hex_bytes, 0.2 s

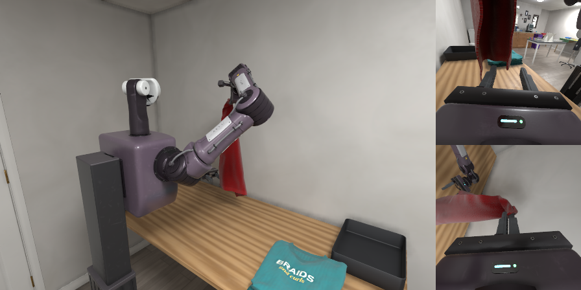R 70 63 1197, -20 50 84, 1 -86 51, 3. L -13 533 1282, 48 5 -88, -88 0 -48, 52. Base. Camera 779, 0 24 97, 100 0 0

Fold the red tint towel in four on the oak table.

800800800800800800FFF80080080080080080087E800800800
